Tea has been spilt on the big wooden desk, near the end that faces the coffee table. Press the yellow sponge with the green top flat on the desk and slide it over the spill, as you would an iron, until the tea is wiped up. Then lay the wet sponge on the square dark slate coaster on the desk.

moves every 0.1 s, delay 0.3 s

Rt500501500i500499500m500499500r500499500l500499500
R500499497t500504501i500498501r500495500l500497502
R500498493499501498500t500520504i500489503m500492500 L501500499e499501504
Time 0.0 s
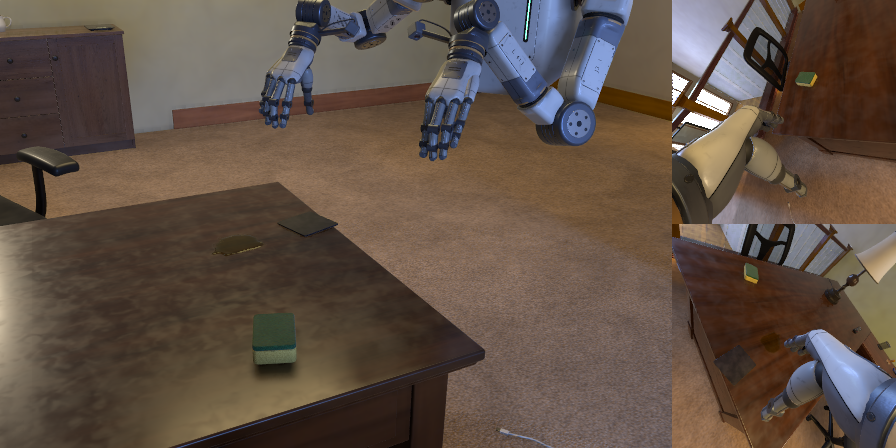C523 R478583587499600500453500412096t515488623i521606624m504606625r487607622l472604602e518551667 L543579521500600500547500588096t515512623i521394624m504394625r487393622l472396602e603578546

R499497484499503497500t500502501i500497501m500496500 L502500499
R499495475498505497500 L503500499
R499492464497506497500 L505500497
R500490456496507496500t500497499 L506500496
R500489451495508496500 L507500496
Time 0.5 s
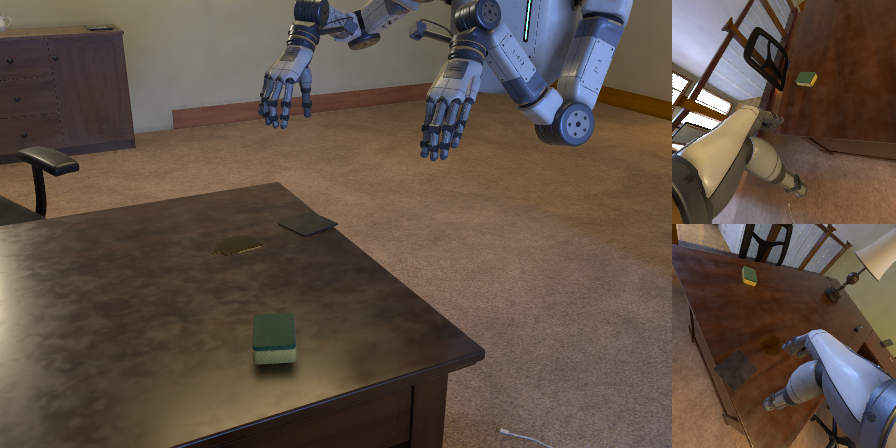C523 R478582581502600499450500413087t515497626i521599626m504601625r488602622l472601604e514551665 L544579521500600500547500588096t515512623i521394624m504394625r487393622l472396602e603578547

R500488448495509496500e454470466 L507500496
R500490459496507496500e464467473 L506500497
R499494474497505498500e478473482 L504500498
R500496483497503499500e486476489 L503500499
R500497486497502499500e488472489 L503500499
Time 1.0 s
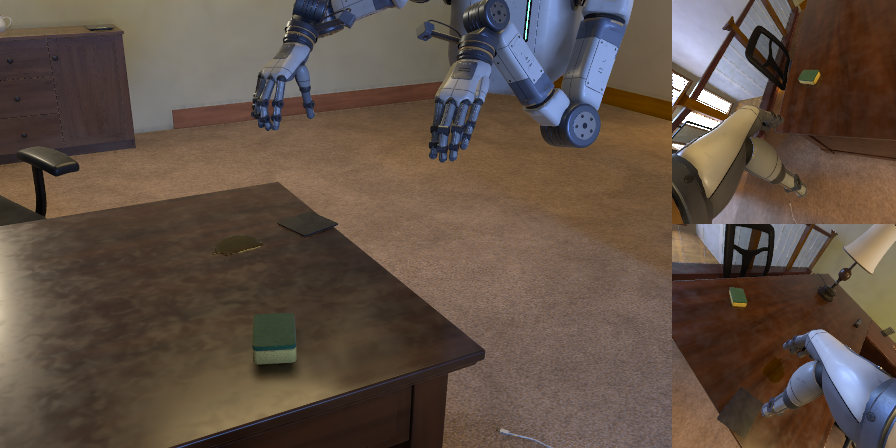C523 R478577556508599491438498421094t515492624i521601626m504602625r488602622l472601604e492543650 L547579519500600500547500588096t515512623i521394624m504394625r487393622l472396602e606579546

R500497486498503498500e492489489 L503500498
R500497486498503499500e496510487 L503500498e501501503
R501497485498502499500e499522485 L502500499
R501496478498503498500 L504500498
R500493465496505497500 L507500496
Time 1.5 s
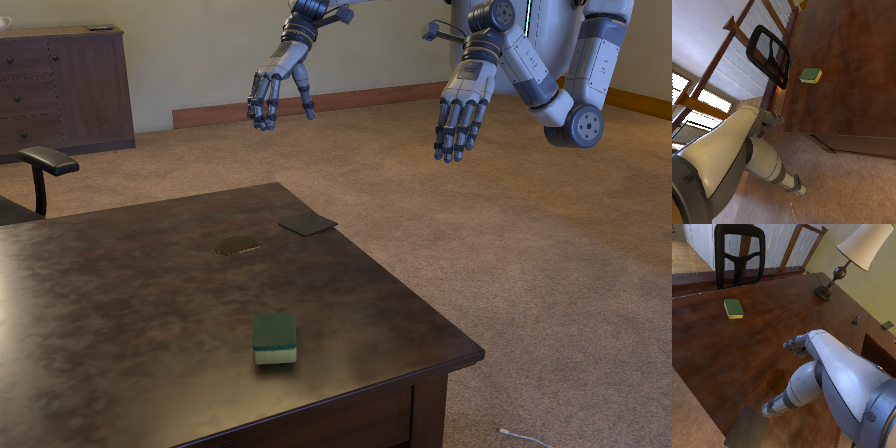C523 R478575547511598486433497425094t515492624i521601626m504602625r487602622l472601604e483529642 L549579518500600500547500588096t515512623i521394624m504394625r487393622l472396602e607579546

R501490456495506497500 L509501495
R501489452495507498500 L509500494
R501488450495508498500 L510500495
R501488449494509497500 L511500494
R501488449493509497500 L511500494
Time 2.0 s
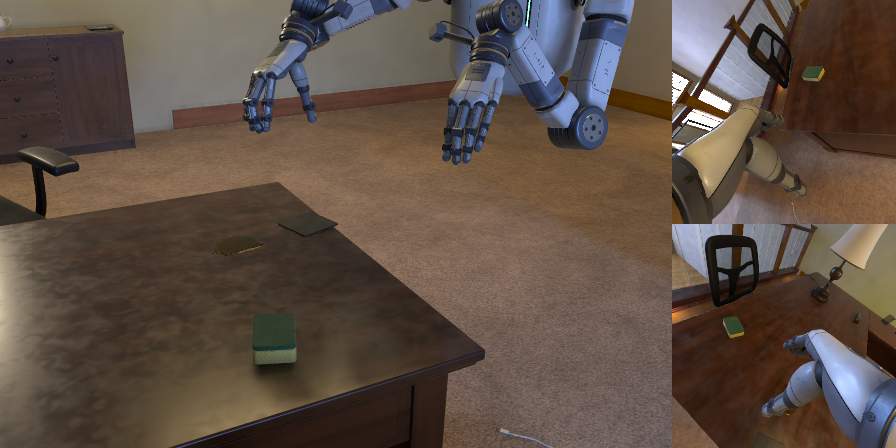C523 R478571530514597479427496432094t515492624i521601626m504602625r487602622l472601604e483547625 L552579516500600499547500588096t515512623i521394624m504394625r487393622l472396602e609580547

R500489449493508498500 L510500495e509500495
R500488449493508498500 L510500495e511499492
R500488449493509498500 L510500494e512499491
R500489449493509499500 L509500494e512498492
R500489450493509499500 L508500495e511498493
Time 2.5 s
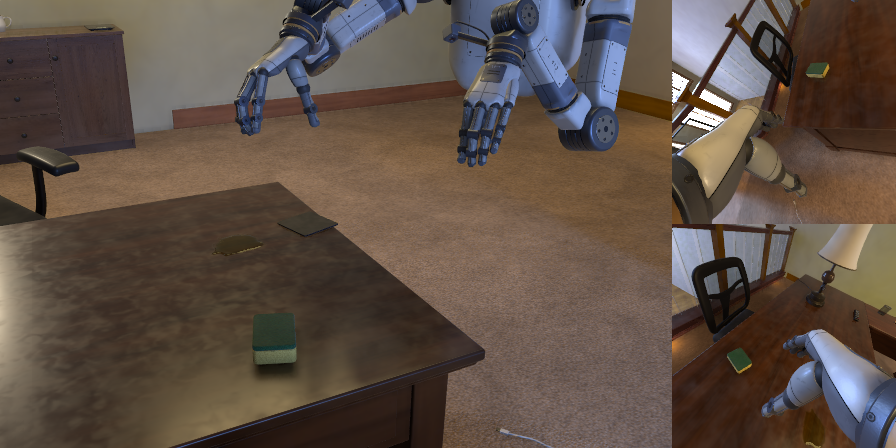C523 R478565502515593467417493445094t515492624i521601626m504602625r487602622l472601604e488553595 L558579513500600499547500588096t515512623i521394624m504394625r487393622l472396602e614580545

R500489450493509499500 L508500496e511498493
R500490450492508499500 L508500497e510498493
R499490454493508499500 L506500497e509498494
R499491460494507499500 L505500497
R499493468495506499500 L504500497
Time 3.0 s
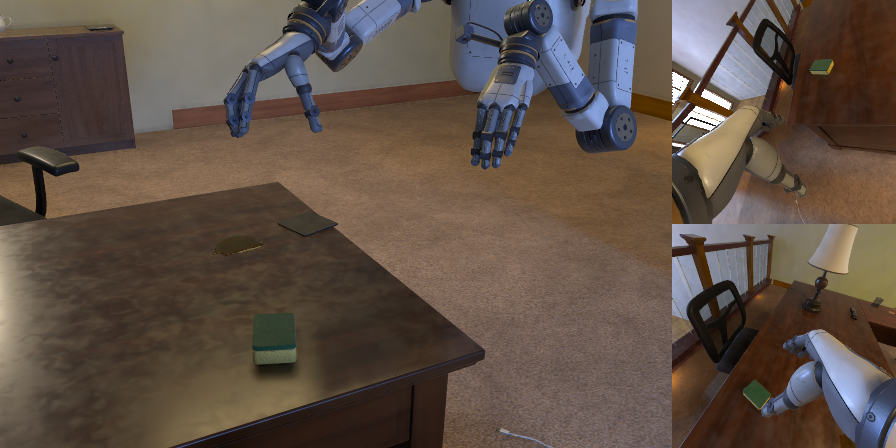C523 R478559476512589455410491458094t515492624i521601626m504602625r487602622l472601604e499546571 L562579510500600499547501588096t515512623i521394624m504394625r487393622l472396602e620579541

R498497480496504500500 L503501499
R498499489497503500500
R498500495 L500500500
hold
hold
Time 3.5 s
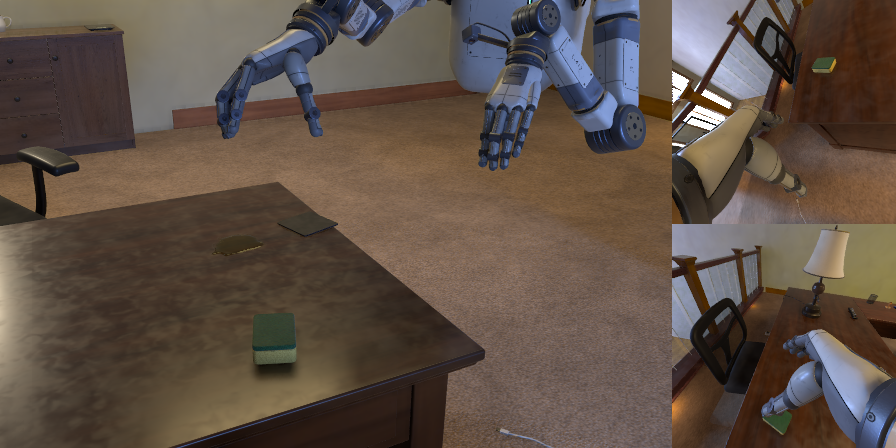C523 R478555456507584446405489469094t515492624i521601626m504602625r487602622l472601604e511532556 L565579509500600499547501588096t515512623i521394624m504394625r487393622l472396602e624579539

L500500500
R500503501 L500502500
R500506500e498507501 L500506500e500505500
R500511500e499511501 L500511500e499511499
R499515500e499516500 L500515500e499516499
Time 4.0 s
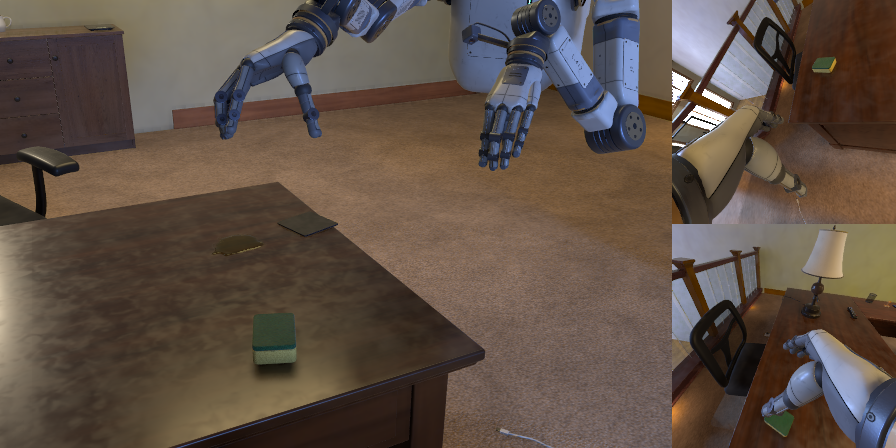C523 R478554455507583445405489471094t515492624i521601626m504602625r487602622l472601604e513530554 L565579509500600499547501588096t515512623i521394624m504394625r487393622l472396602e624579539

R499519500e500520500 L500519500e499519500
R500523500e500522500 L500523500e501521501
R501528500e500525501 L500527500e504523503
R500525500e500523501 L500524500e502521502
R500521500e500521500 L500521500e500520500
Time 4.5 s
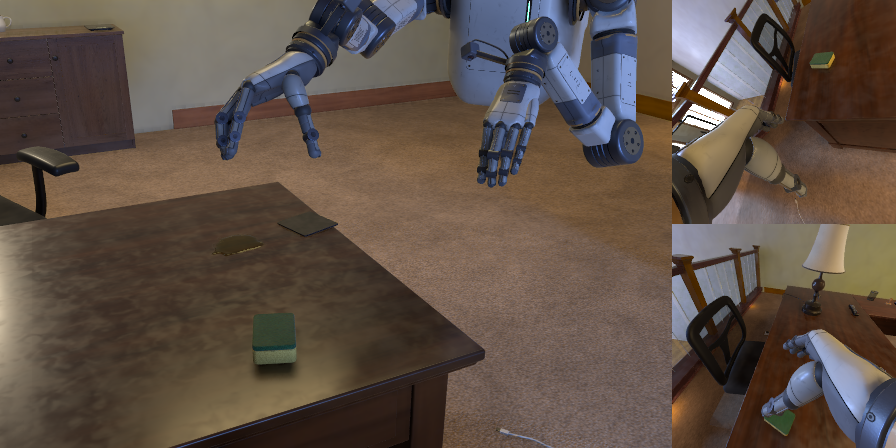C523 R478563455507583445405489471094t515492624i521601626m504602625r487602622l472601604e512537555 L565587509500600499547501588096t515512623i521394624m504394625r487393622l472396602e624585540

R500519500e500520500 L500519500e499520499
R500520500e500521500 L500520500e499521500
R500521500e500521500 L500521500e500521500
R500522500e500521500 L500522500e500521500
R500522500e500521500 L500522500e500521500
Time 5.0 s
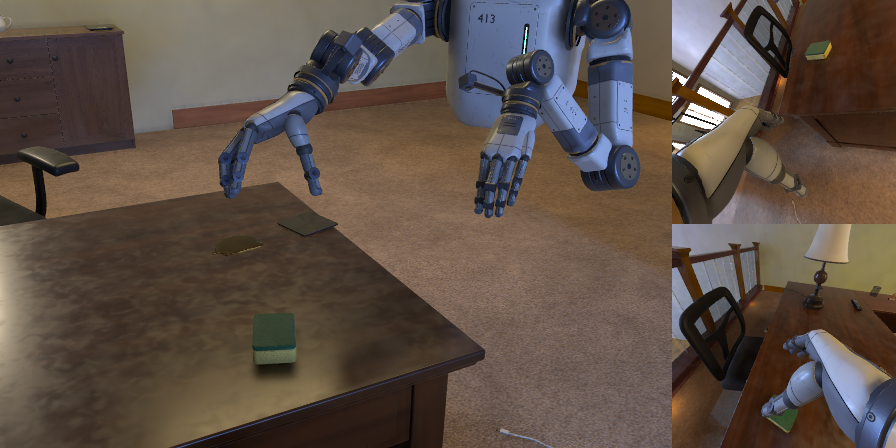C523 R478576455507583445405489471094t515492624i521601626m504602625r487602622l472601604e512549555 L565600509500600499547501588096t515512623i521394624m504394625r487393622l472396602e625597540

R499521500e500521500 L500521500e500521500
R500521500e500522500 L500521500e500521500
R500521500e500522500 L500521500e500521500
R500522500e500522500 L500521500e500521500
R500521500e499521500 L500521500e500521500
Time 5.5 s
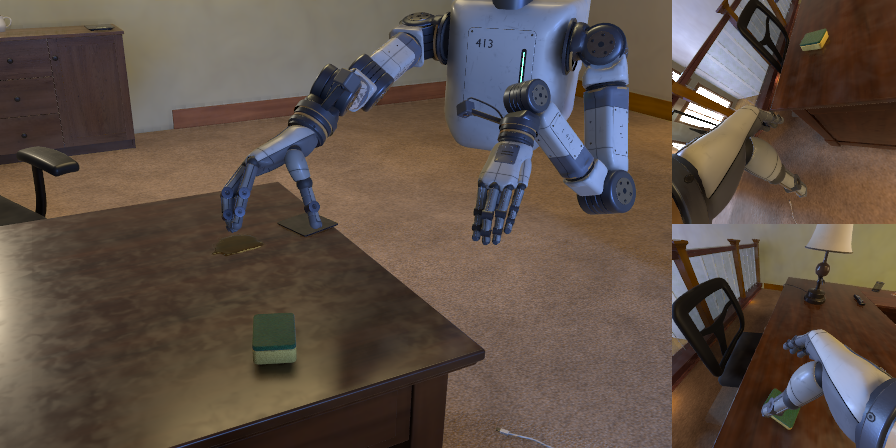C523 R477587455507583445405489471094t515492624i521601626m504602625r487602622l472601604e512561555 L565612509500600499547501588096t515512623i521394624m504394625r487393622l472396602e625609540

R501519500e499520500 L500520500e499520499
R500520500e500521500 L500520500e499521500
R500520500e500520500 L500519500e499520500
R500520500e500520500 L500520500e500520500
R500520500e500521500 L500521500e500521500
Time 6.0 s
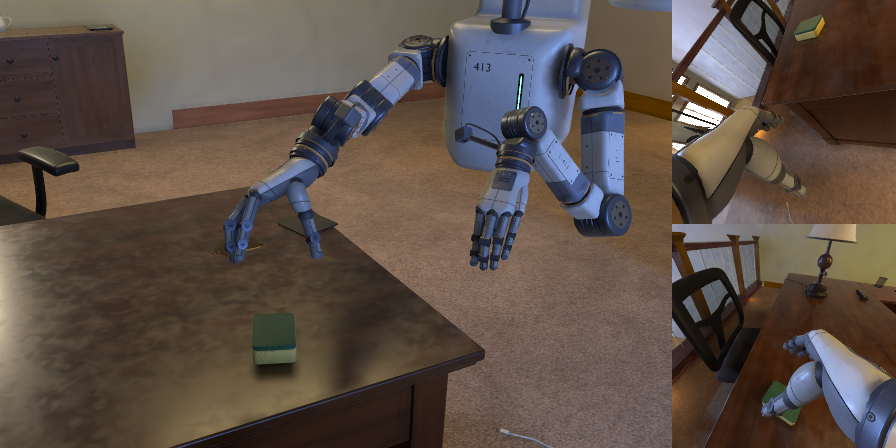C523 R478599455507583445405489471094t515492624i521601626m504602625r487602622l472601604e512573555 L565623509500600499547501588096t515512623i521394624m504394625r487393622l472396602e625621540

R500520500e500521500 L500520500e499521499
R500516500e500519500 L500515500e496519497
R500510500e499513500 L500510500e496514497
R500505500e500507500 L500506500e498507498
hold
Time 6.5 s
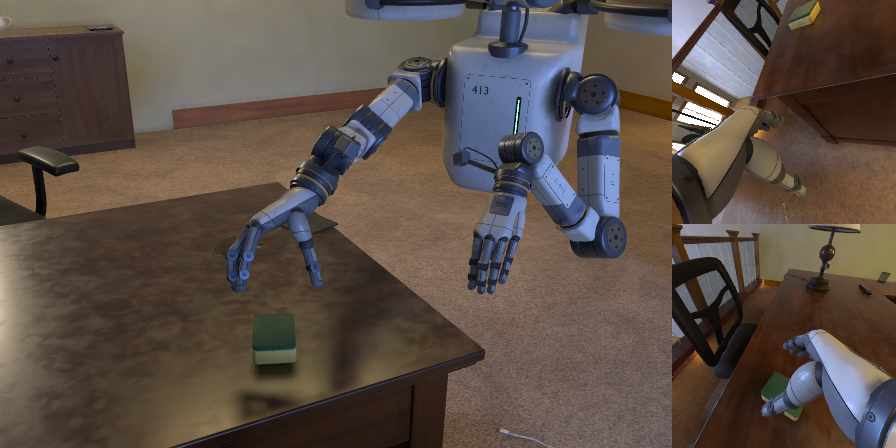C523 R478610455507583445405489471094t515492624i521601626m504602625r487602622l472601604e512584555 L565634509500600499547501588096t515512623i521394624m504394625r487393622l472396602e625632540

hold
hold
hold
hold
R500505499t500504501i500499500m500499500r500498500l500498501
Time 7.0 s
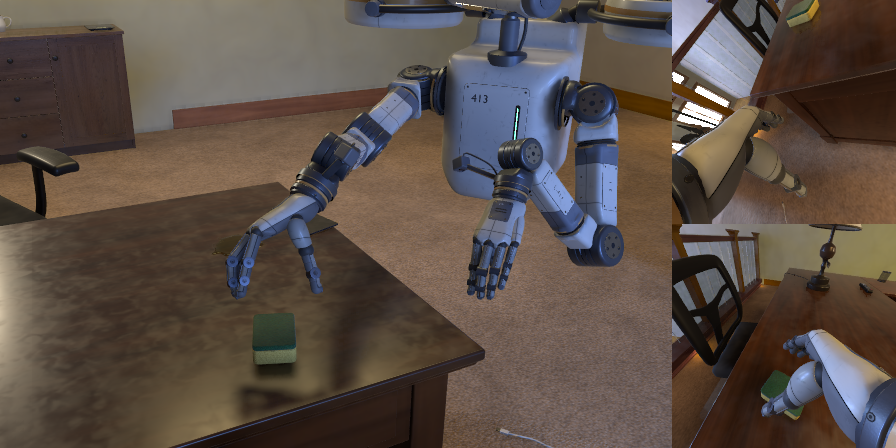C523 R478612455507583445405489471094t515492624i521601626m504602625r487602622l472601604e512588555 L565636509500600499547501588096t515512623i521394624m504394625r487393622l472396602e623636539

R499510499t500509502i500497501m500498500
R497518500t500503501i500499500m500499500
R497523500t500505501i500498501m500499500
R498525499t500507501i500496501m500498500
R499523499t500509501
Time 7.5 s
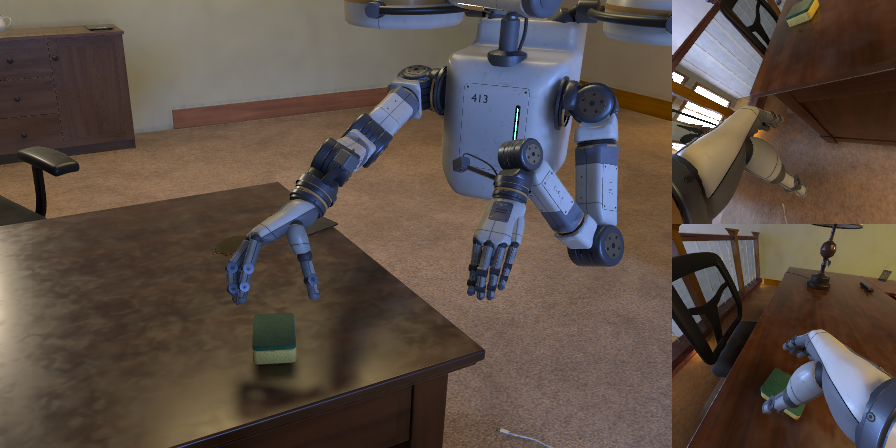C523 R477615455507583445405489471087t515497625i521600626m504600625r488600622l472599605e513588555 L565636509500600499547501588096t515512623i521394624m504394625r487393622l472396602e624636539

R499520500m500498500
R499517501t500495498i500501498m500495500r500495500l500499501
R500513500t500501498i500495498m500488500r500488500l501493503
R500510500t500502498i500494498m500488500r500488500l501491504
R500505500t500508499i500490499m500488500r500488500l500488503
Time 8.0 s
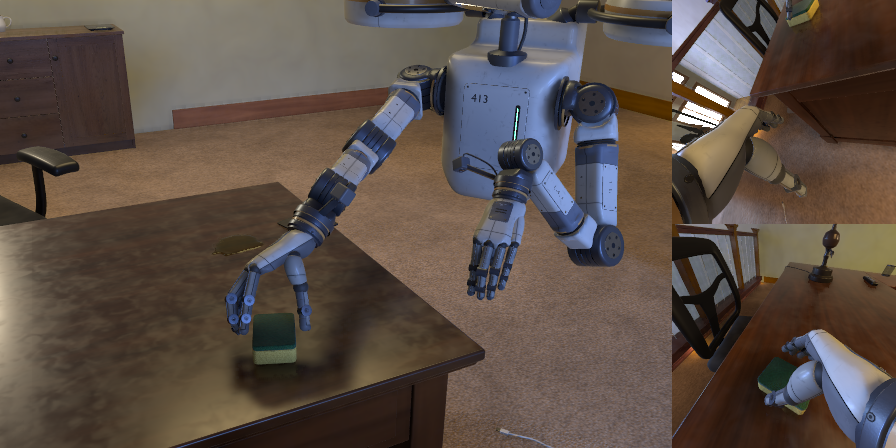C523 R476627455507583445405489471076t515506626i521595627m504598625r488600622l472599605e514591554 L565636509500600499547501588096t515512623i521394624m504394625r487393622l472396602e624636539

Rt500510500i500488500m500489500r500488500l500488501
R500500500t500509500i500493500m500495500r500495500l500493500
Rt500504500i500495500m500496500r500495500l500497500
Rt500503500i500495500l500499500
R500500500t500503500
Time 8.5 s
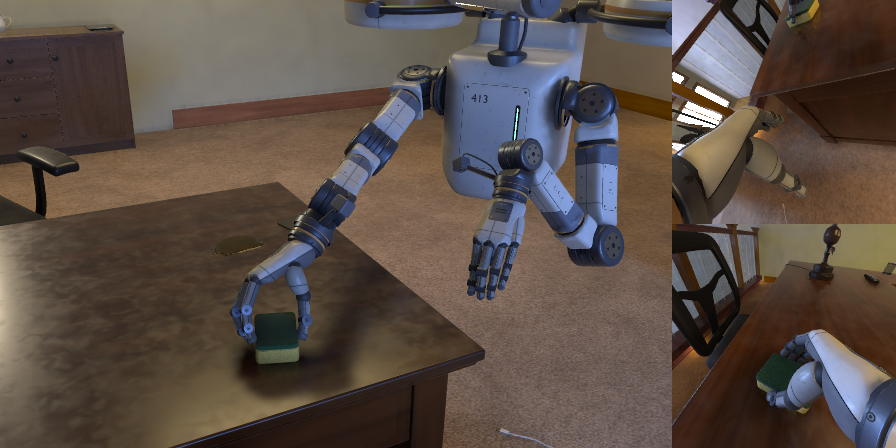C523 R476630455507583445405489471055t515511625i521583625m504580625r488580622l473582609e515592554 L565636509500600499547501588096t515512623i521394624m504394625r487393622l472396602e624636539

R500495500t500502500i500499500m500499500r500496500l500496500
R500490500t500507499i500498500m500498499r500496500l500496500
R498482503500498500500t500512499i500495500m500496499
R496478508500497500500t500513498i500494499l500498500
R492483516500494500500t500512499i500494500m500495500r500496500l500497500
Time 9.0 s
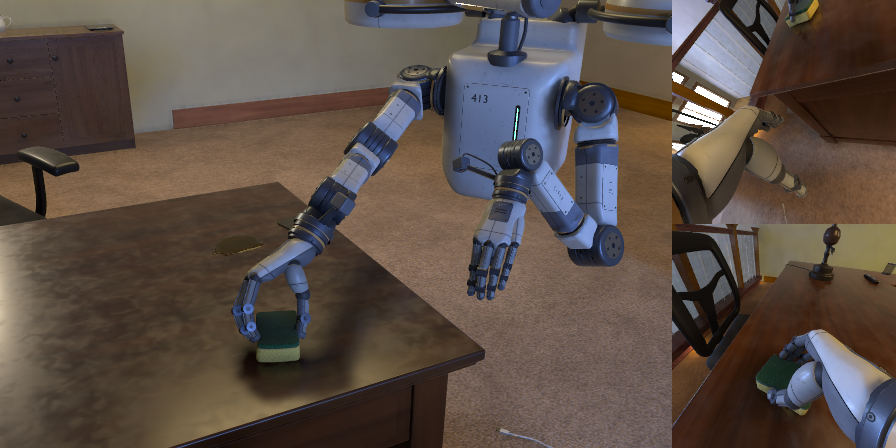C523 R476629455507583445405489471052t515512625i521580625m504579626r488577622l473578609e515592554 L565636509500600499547501588096t515512623i521394624m504394625r487393622l472396602e624636539

R488492523500491499500t500509499i500495500m500495500r500495500l500496500
R484499532500487499500t500505500e467521535
R481501538500484500500m500496500r500495499l500497500
R479503542500483500500t499503500r500495499l500497500
R479503542500483499500t499503500
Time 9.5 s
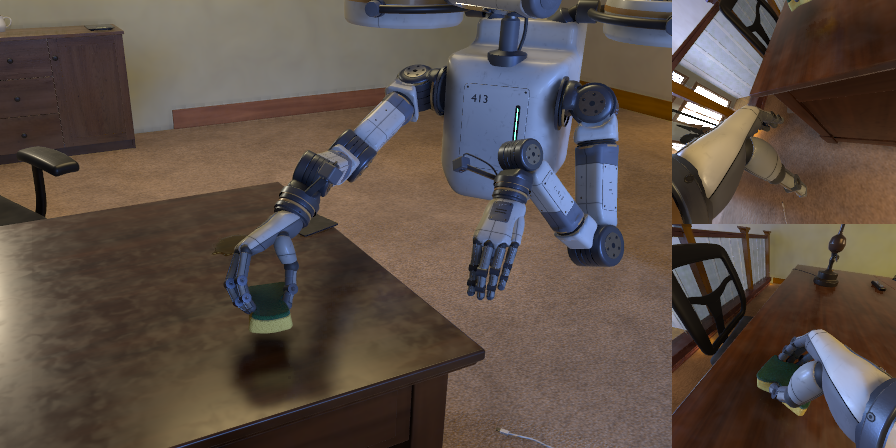C523 R472621463513583446409489460039t516520624i521575625m504575625r487573622l473573609e506598562 L565636509500600499547501588096t515512623i521394624m504394625r487393622l472396602e624636539

R479502543500483499500r500496500l500498500
R478502543500482500500
R479503543500482500500t500504500i500499500
R479503542500483499500t500504499
R479502543500483499500
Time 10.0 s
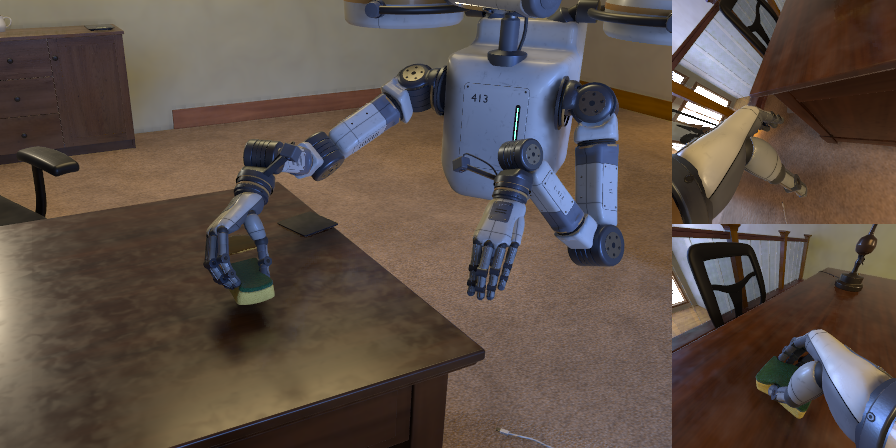C523 R462622486529583453426489434041t516517625i521574625m504573626r487570622l472570609e490605584 L565636509500600499547501588096t515512623i521394624m504394625r487393622l472396602e624636539

R480502542500482500500t499504499
R480503540500483500500
R482502536500485500500
R485502530500487500500
R488501524500490500500
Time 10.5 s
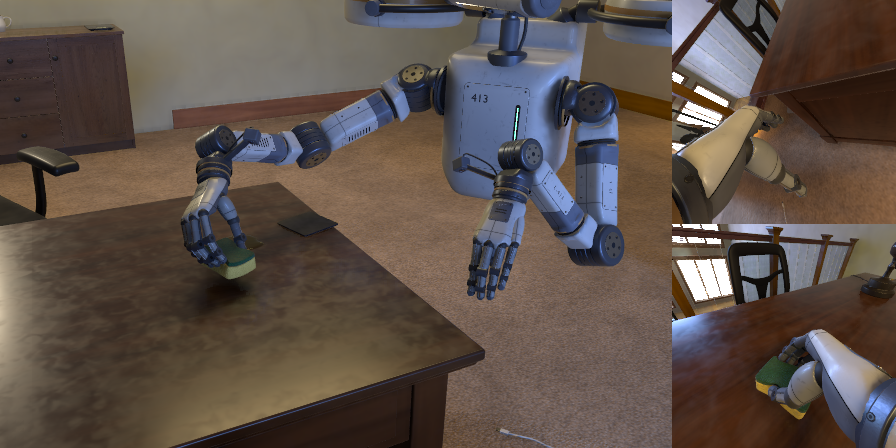C523 R451624510543583465451489414042t516516625i521574626m504573626r487570622l472569609e484603597 L565636509500600499547501588096t515512623i521394624m504394625r487393622l472396602e624636539

R493501516500493500500
R497500509500496501500
R499500504
R499500501501499500500
hold
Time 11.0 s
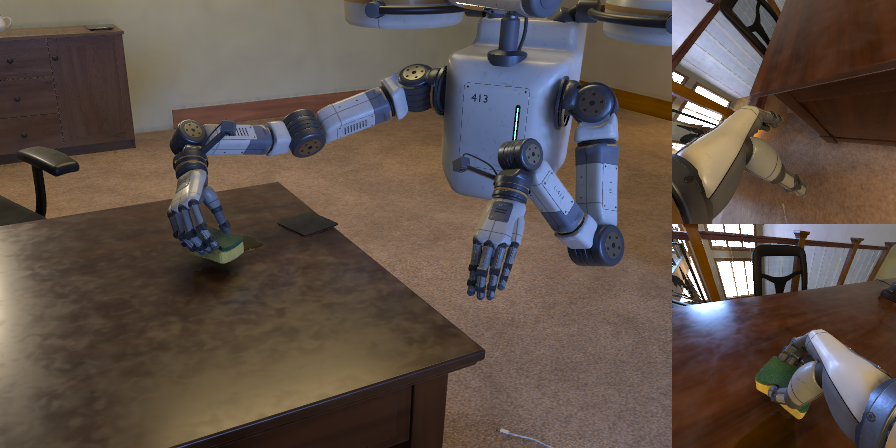C523 R445624524549583473468488406043t516516625i521574626m504573626r487570622l472569609e481597597 L565636509500600499547501588096t515512623i521394624m504394625r487393622l472396602e624636539

hold
R500506501
R500512502
R501516503
R502517505
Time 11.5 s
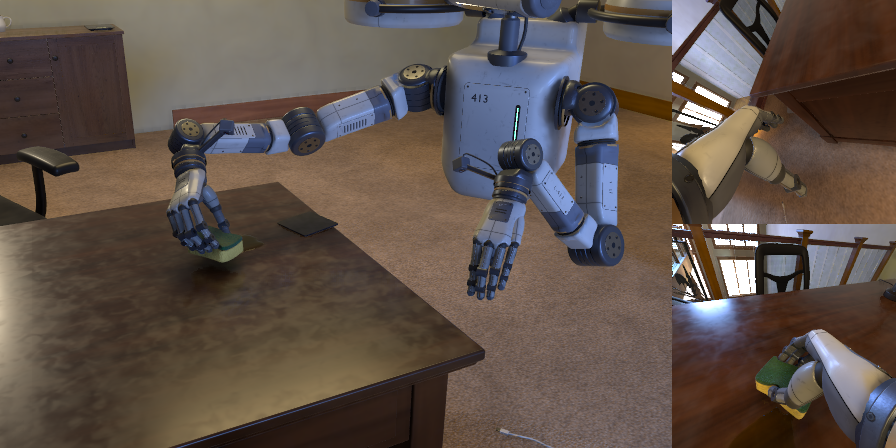C523 R445624525549583474469489406043t516516625i521574626m504573626r487570622l472569609e481595596 L565636509500600499547501588096t515512623i521394624m504394625r487393622l472396602e624636539

R504512510
R508507517500501500500
R512506523
R514505525
R514504526e502507537
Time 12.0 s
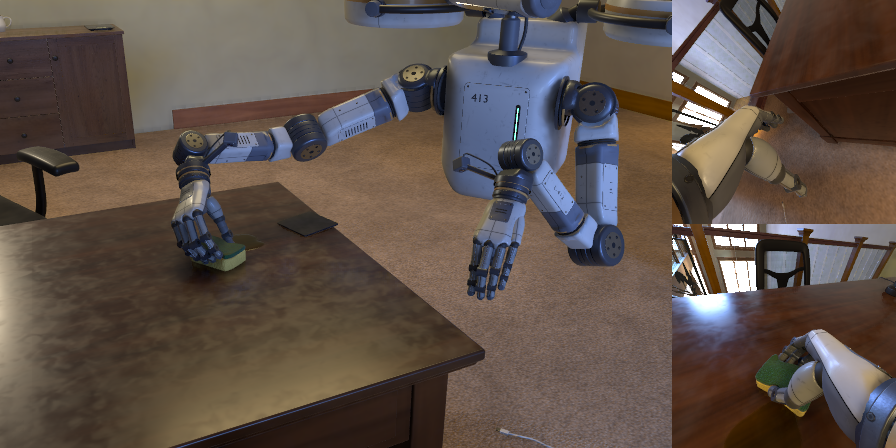C523 R446631528548583473469488406043t516516624i521575626m504573626r487570622l473570609e482600600 L565636509500600499547501588096t515512623i521394624m504394625r487393622l472396602e624636539

R515504526
R515504526
R515504526
R512504525
R509504524
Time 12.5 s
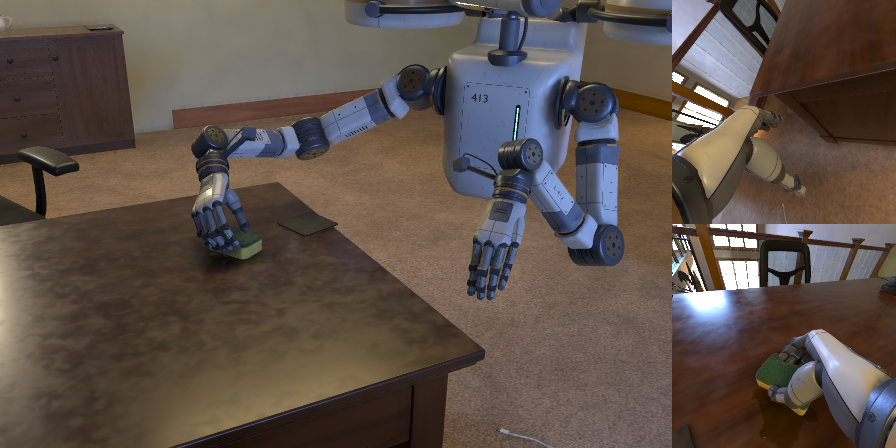C523 R453631540548583472468487406043t516516624i521575626m504573626r487570622l473570609e483606619 L565636509500600499547501588096t515512623i521394624m504394625r487393622l472396602e624636539

R498503520
R487504513
R482504500
R483503487 L500500500
R484502479
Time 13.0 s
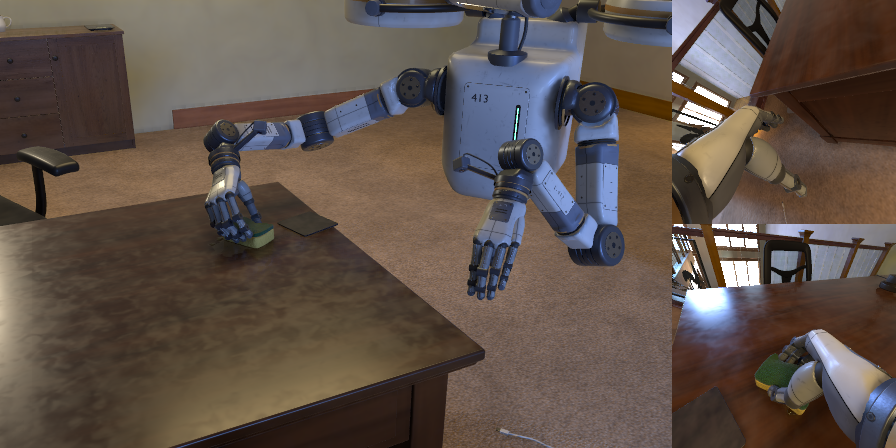C523 R456631551548583473469487406043t516516624i521575626m504573626r487570622l473570609e486605633 L565636509500600499547501588096t515512623i521394624m504394625r487393622l472396602e624636539

R485502476
R486502475
R487502475
R489502480
R492502485
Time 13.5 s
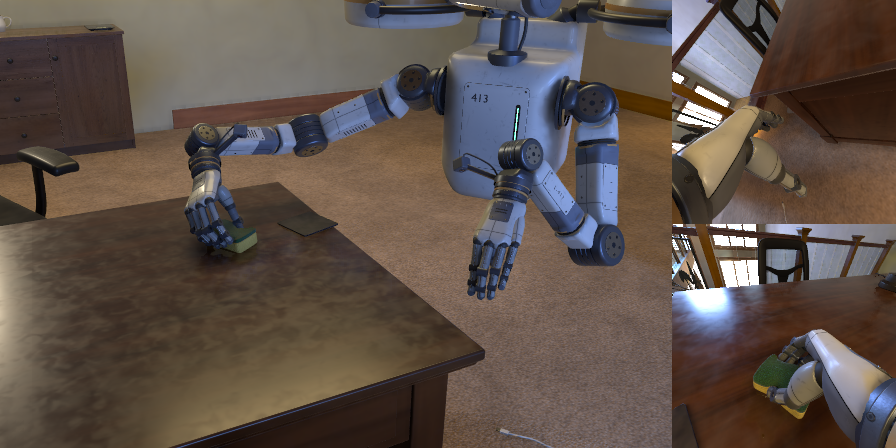C523 R447631543549583473468488406044t517515625i521575626m504572626r487568622l473569609e482604620 L565636509500600499547501588096t515512623i521394624m504394625r487393622l472396602e624636539

R495502492
hold
R500502499
hold
hold
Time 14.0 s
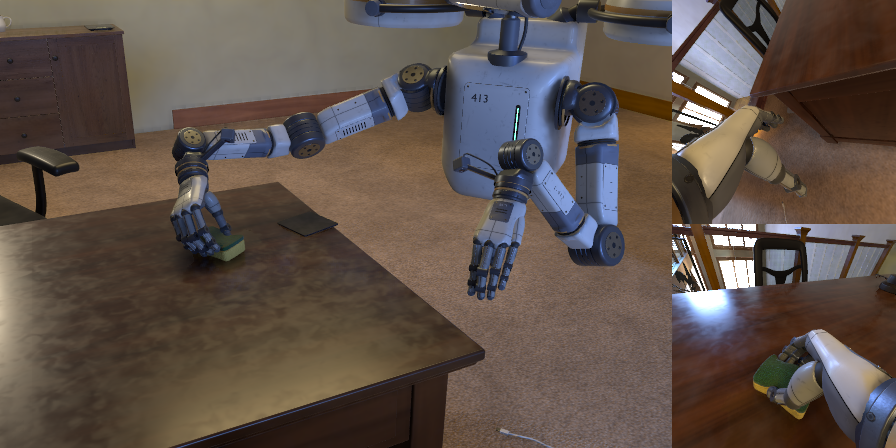C523 R443631536549583473468488406044t517515625i521575626m504572626r487568622l473569609e481600606 L565636509500600499547501588096t515512623i521394624m504394625r487393622l472396602e624636539

R501502504
R504502509
R507503516
R510503522
R512503525
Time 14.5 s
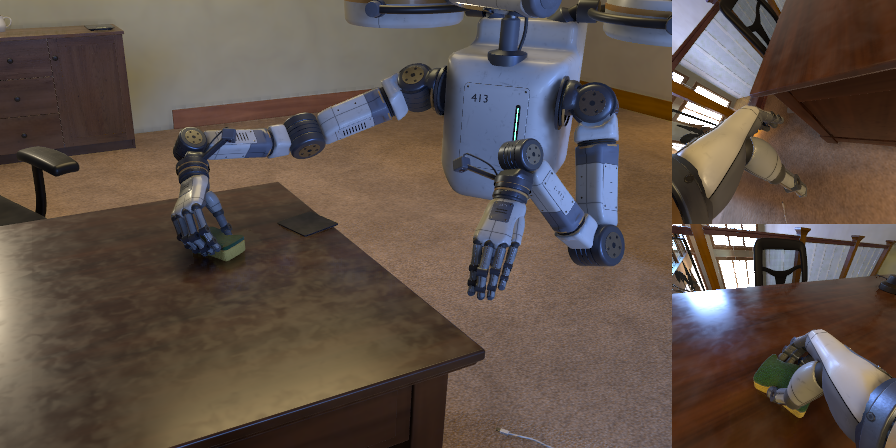C523 R443631537549583473468488406044t517515625i521575626m504573626r487569622l473569609e481601607 L565636509500600499547501588096t515512623i521394624m504394625r487393622l472396602e624636539

R512503525e504501535
R512503525
R512503525
R512503524
R512502523
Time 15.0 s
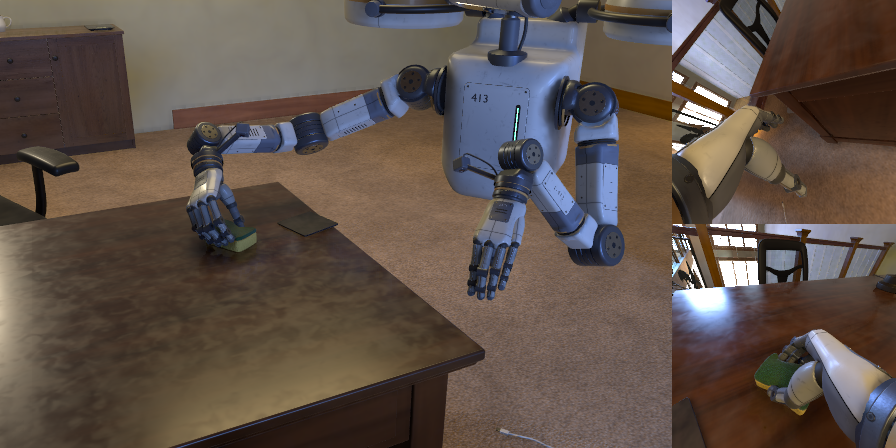C523 R448631547548583473468488406043t517516624i521575626m504573626r487569622l473570609e483604623 L565636509500600499547501588096t515512623i521394624m504394625r487393622l472396602e624636539

R510502520
R507502514
R504502507
hold
R501503502
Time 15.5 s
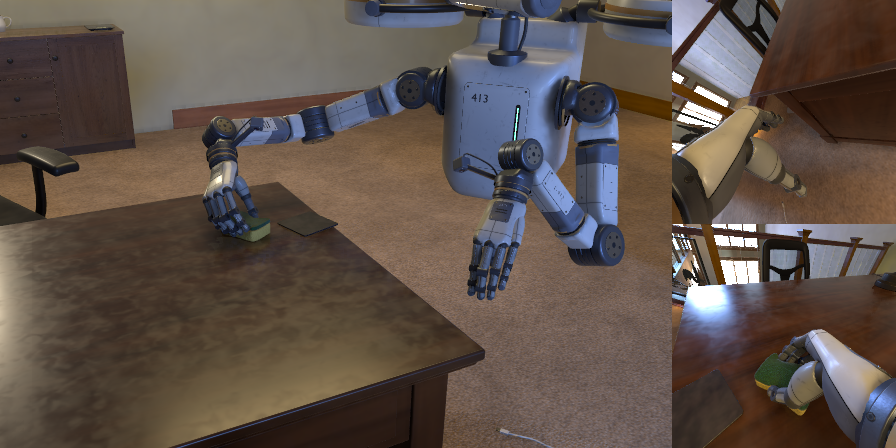C523 R454631559548584473468488406043t517516624i521575626m504573626r487569622l473570609e486603638 L565636509500600499547501588096t515512623i521394624m504394625r487393622l472396602e624636539

hold
R501502501
R501498501
R501492501
R504483501
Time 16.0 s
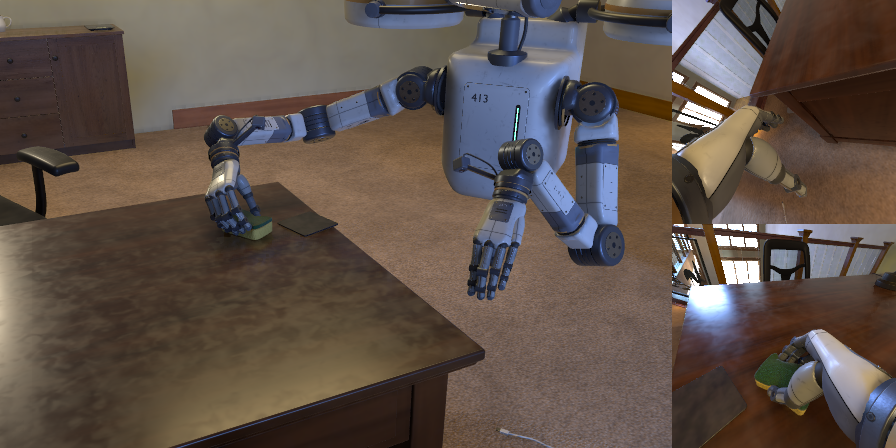C523 R455631560548583473469488406043t516516624i521575626m504573626r487569622l472570609e487603639 L565636509500600499547501588096t515512623i521394624m504394625r487393622l472396602e624636539

R508476502500501500500
R518479505500502500500
R528485509500502499500
R538493512500503499500
R544498513500504500500
